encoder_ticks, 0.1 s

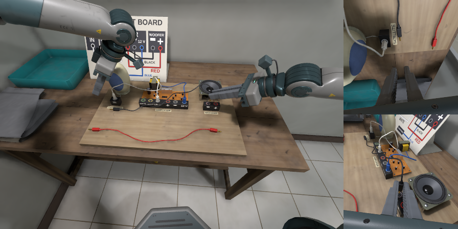R joints 107 70 -116 133 -106 26 16, 551 -189 905, 47 66 -58, 82 -58 0, 11. L joints 117 26 -118 106 -83 102 -21, 578 258 927, 2 57 -82, -100 3 0, 18. Torso joints 568. Camera 132 -5 1290, 65 -3 -76, -5 -100 0
3267,2849,734,3559,846,2340,2228,11,3375,2345,705,3253,1107,3210,1814,18,568

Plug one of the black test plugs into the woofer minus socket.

3197,2874,761,3571,707,2278,2320,0,3375,2345,704,3253,1107,3211,1814,18,568
